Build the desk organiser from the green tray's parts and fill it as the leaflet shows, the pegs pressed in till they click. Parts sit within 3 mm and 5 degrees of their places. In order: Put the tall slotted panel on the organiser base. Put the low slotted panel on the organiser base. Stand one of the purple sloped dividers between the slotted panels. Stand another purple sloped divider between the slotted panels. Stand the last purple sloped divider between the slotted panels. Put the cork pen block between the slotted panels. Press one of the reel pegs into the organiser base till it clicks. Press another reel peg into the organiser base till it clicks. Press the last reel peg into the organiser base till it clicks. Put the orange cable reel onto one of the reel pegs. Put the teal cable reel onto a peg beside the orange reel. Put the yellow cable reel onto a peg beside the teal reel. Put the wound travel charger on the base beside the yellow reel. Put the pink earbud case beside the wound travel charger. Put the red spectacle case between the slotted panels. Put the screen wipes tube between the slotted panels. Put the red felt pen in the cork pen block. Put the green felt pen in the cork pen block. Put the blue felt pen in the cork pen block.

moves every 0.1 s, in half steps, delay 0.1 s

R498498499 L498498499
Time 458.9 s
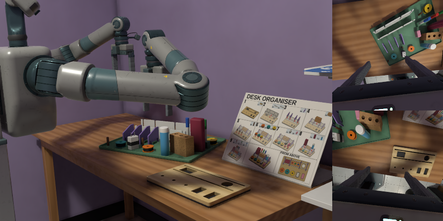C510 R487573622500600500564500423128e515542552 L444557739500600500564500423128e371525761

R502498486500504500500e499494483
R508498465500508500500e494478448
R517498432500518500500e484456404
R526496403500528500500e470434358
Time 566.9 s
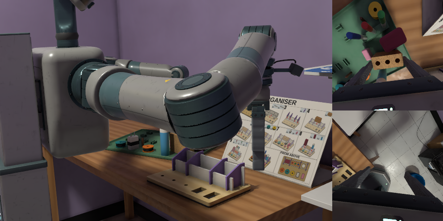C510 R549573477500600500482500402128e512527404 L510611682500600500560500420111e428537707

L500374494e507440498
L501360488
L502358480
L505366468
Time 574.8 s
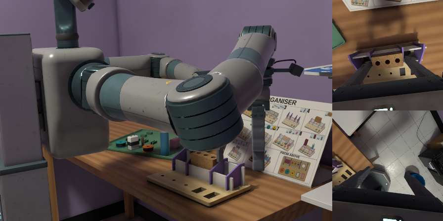C510 R549573477500600500482500402128e512528404 L529609597500600500564500423119e487533670

L497462503
L497448512
L495442524
L493436552
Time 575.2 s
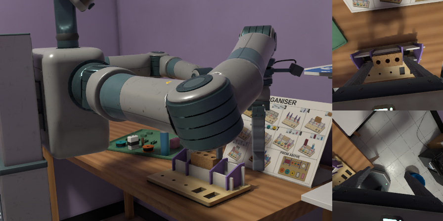C510 R549573477500600500482500402128e512528404 L529606597500600500564500423119e486531670

L491432583
L490432609
L488436623e424460570
L486444629
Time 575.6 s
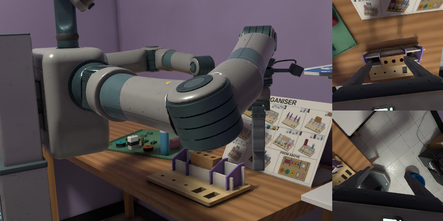C510 R549573477500600500482500402128e512528404 L528596607500600500564500423119e480526677

L487452625
L487462617
L489472605
L490482587
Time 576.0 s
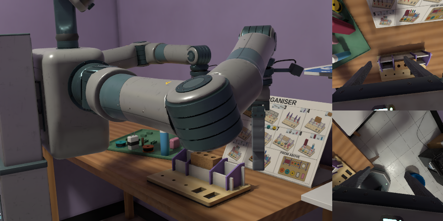C510 R549573477500600500482500402128e512528404 L527588626500600500564500423119e468521687

L491492568
L492500550
L494506536
L496514522
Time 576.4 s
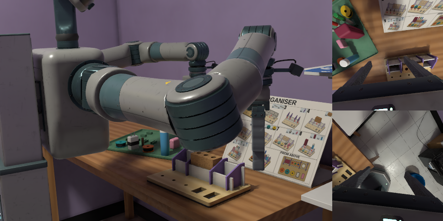C510 R549573477500600500482500402128e512528404 L526586637500600500564500423119e461521692

L496518513
L498522508
L496520505
L497516503
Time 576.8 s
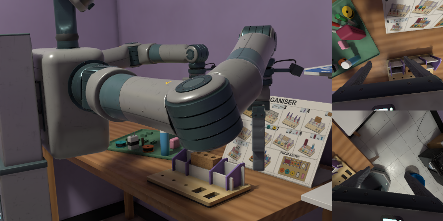C510 R549573477500600500482500402128e512528404 L526589640500600500564500423119e460523694

L498510501
hold
hold
hold
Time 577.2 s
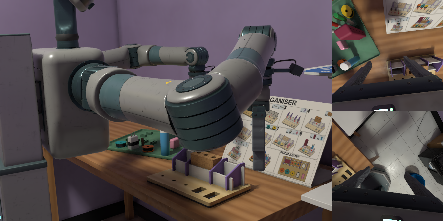C510 R549573477500600500482500402128e512528404 L526591641500600500564500423119e459524694

hold
B499502500
B494509499
B487521497
B480533495
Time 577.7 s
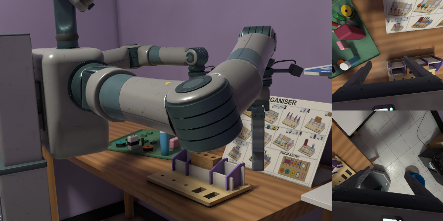C510 R549573478500600500482500402128e511528405 L525592641500600500564500423119e458524694

B474543493
B469550493
B467554492
B466556492
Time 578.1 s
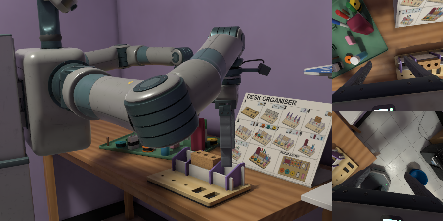C510 R530573485501600500480500402128e492528413 L510591649500600500562500422119e444524704

B466555491
B468552492
B472546493
B478537495
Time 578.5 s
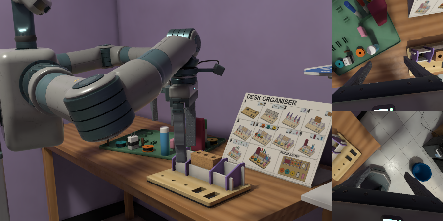C510 R506573496501600500478500403128e466528424 L490591660500600500561500420119e426524716

B484526496
B491515498
hold
hold
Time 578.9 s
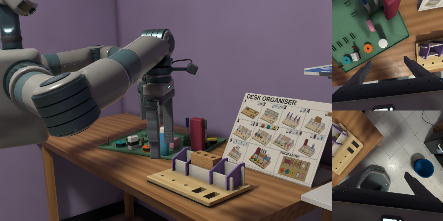C510 R493573503501600500476500403128e453528431 L479591667500600500560500420119e416524723

hold
hold
hold
hold
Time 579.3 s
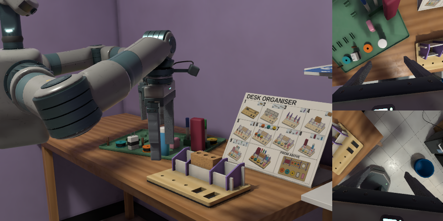C510 R494573502500600500476500403128e453528431 L480591666500600500560500420119e416524723

hold
hold
L496490501500500500460
L493482504500500500460
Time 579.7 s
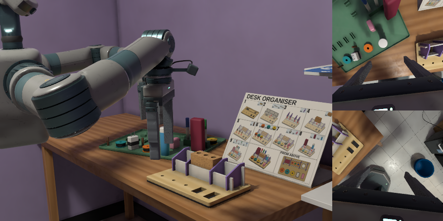C510 R494573502500600500476500403128e453528431 L479591666500600500560500420119e416524723

L489476509500500500460
L482478518500500500460
L466484532500500500460
L448490552500498500484
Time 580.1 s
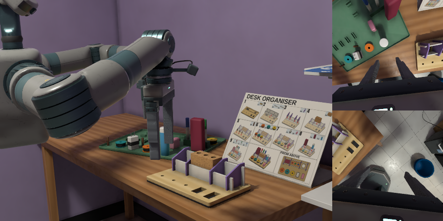C510 R494573502500600500476500403128e453528431 L478589667500600500560500420045e415523724

L426500570
L411508585
L401518592500498500500
L400524596500496500500e373518553
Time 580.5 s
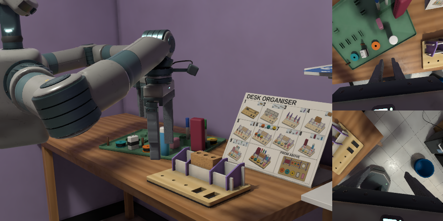C510 R494573502500600500476500403128e453528431 L469588676500600500560500420029e404523730

L398528596e370518546
L398532596e368516539
L398534596500496500500e368516531
L400536596
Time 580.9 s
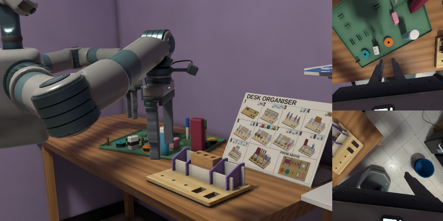C510 R494573502500600500476500403128e453528431 L455592691500600500561500421029e384526738

L400538594
L401542592501498502500
L406544590501498502500
L411546585
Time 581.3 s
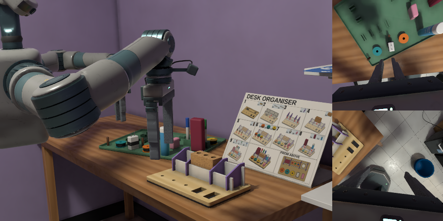C510 R494573502500600500476500403128e453528431 L440598706501600500563499422029e363529742

L420546575500496500500
L429546565
L442546552
L454546543
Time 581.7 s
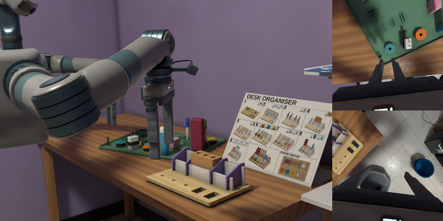C510 R494573502500600500476500403128e453528431 L428605718500600499564500423029e346532742

L466546530
L477546521
L487540511
L493530504
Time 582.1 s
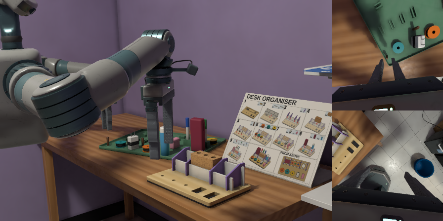C510 R494573502500600500476500403128e453528431 L422613724500600499564500423029e340534742

L496520501
hold
L500504500
hold
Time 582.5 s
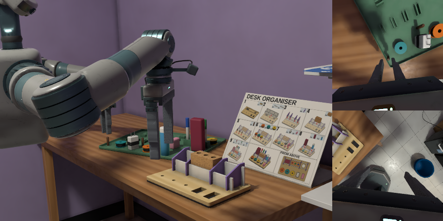C510 R494573502500600500476500403128e453528431 L421617724500600500564500423029e339535742

hold
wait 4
L499508498
L501520496
L501536496
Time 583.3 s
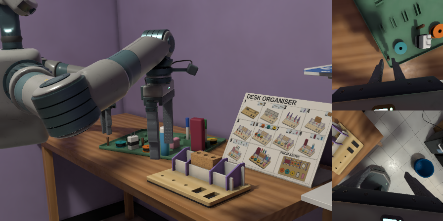C510 R494573502500600500476500403128e453528431 L422618724500600500564500423029e339535742

L501548498
L498548499e512508501
L498540499
L498526499
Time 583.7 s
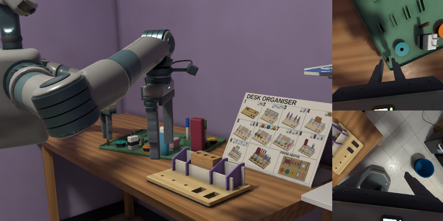C510 R494573502500600500476500403128e453528431 L422625724500600500564500423029e341537742

hold
hold
hold
hold
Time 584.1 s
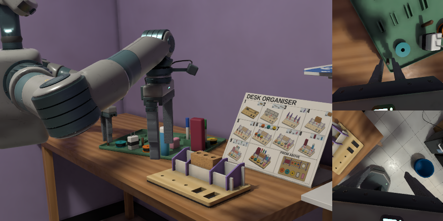C510 R494573502500600500476500403128e453528431 L422627724500600500564500423029e342537742

L499498498500500500471
hold
hold
L500498500
L500496500
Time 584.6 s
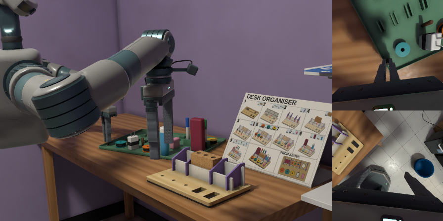C510 R494573502500600500476500403128e453528431 L422627724500600500564500423010e342537742

L501480496
L505460491
L513446475
L523440457
L539444428
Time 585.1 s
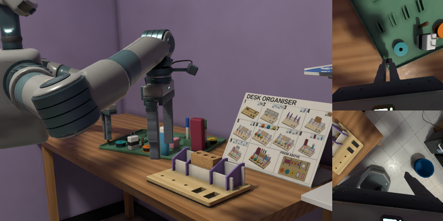C510 R494573502500600500476500403128e453528431 L423623723500600500564500423010e342536742

L552448405
L563456389e605494505
L568464380e620494501
L571472375e635494495
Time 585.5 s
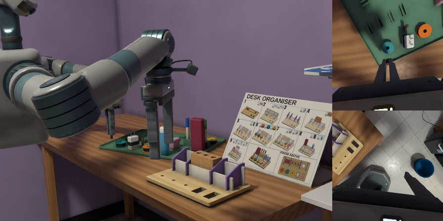C510 R494573502500600500476500403128e453528431 L430615711500600500564500423010e352536743

L572478373e641494488
Re502500501 L572482373
L572486373
L572488373
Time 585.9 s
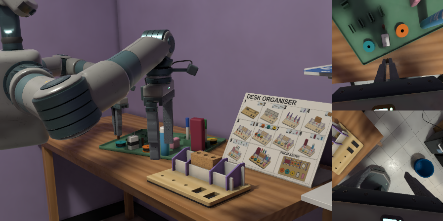C510 R494573502500600500476500403128e453529431 L440611692500600500564501423010e372534741

L570492372
L572494373
L572496373
L572496373
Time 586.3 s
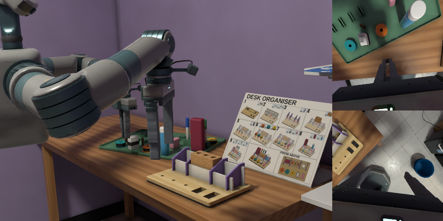C510 R494573502500600500476500403128e453528431 L451610672500600500564501423010e395535735

L572496373
L572498373
L572500373
L572502373e620504401
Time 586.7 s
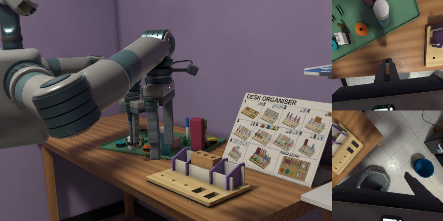C510 R494573502500600500476500403128e453528431 L462610653499600500564501423010e416536723

L572502373
L572504373
L571508375
L568512380
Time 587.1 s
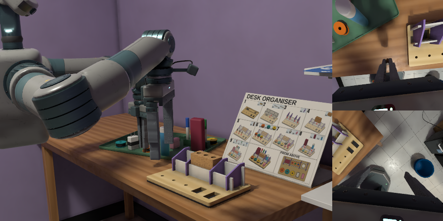C510 R494573502500600500476500403128e453528431 L473610633499600501564501423010e433537707

L561514388
L555516401
L547518416
L538522432
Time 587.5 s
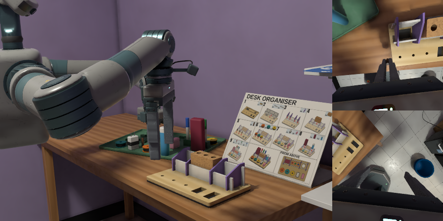C510 R494573502500600500476500403128e453528431 L483612615499600501564501423010e446539691

L528526446e529514444
L519530462
L513532477
L506528487
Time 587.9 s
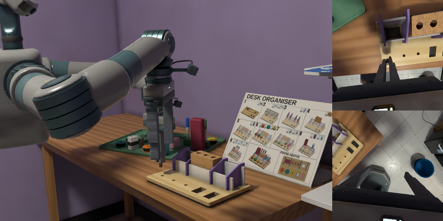C510 R494573502500600500476500403128e453528431 L489616606500600500564501423010e450542681

L501522496
L499514498
L498510499
L498506499
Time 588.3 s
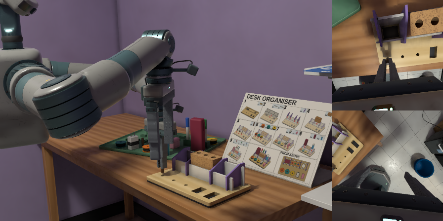C510 R494573502500600500476500403128e453528431 L490620604500600500564500423010e451544680

L498504501
hold
hold
hold
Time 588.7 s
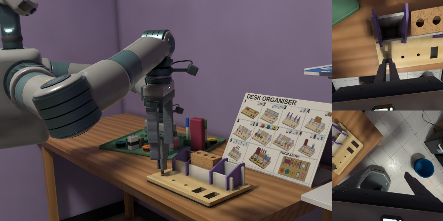C510 R494573502500600500476500403128e453528431 L490621604500600500564500423010e451545680

hold
hold
hold
L498498501
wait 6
L498500499
L498502499
L496506499
L496508501
L498510501
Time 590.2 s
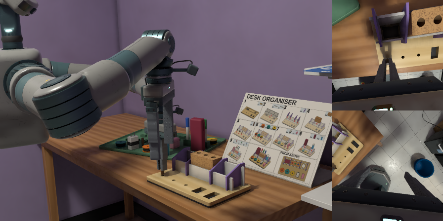C510 R494573502500600500476500403128e453528431 L489622604500600500564500423010e451545679

L498510501
L498510501
L498508499
hold
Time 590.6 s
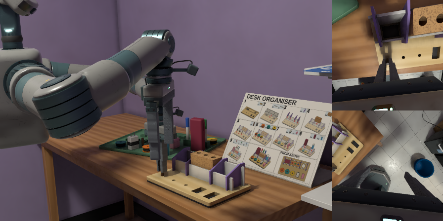C510 R494573502500600500476500403128e453528431 L489624604500600500564500423010e451546679

L498502501
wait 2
L498508501
L498514501
L498518501
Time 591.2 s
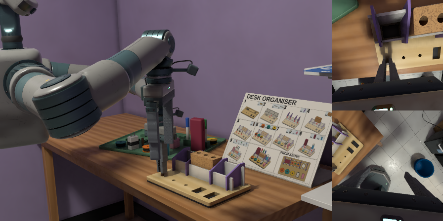C510 R494573502500600500476500403128e453528431 L489625604500600500564500423010e451547679

L498516501
L498518501
L498516501
hold
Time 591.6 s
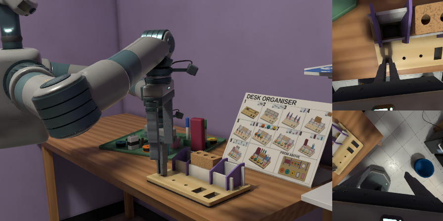C510 R494573502500600500476500403128e453528431 L489626604500600500564500423010e451548679

hold
L498504501
L498500501
L498498501
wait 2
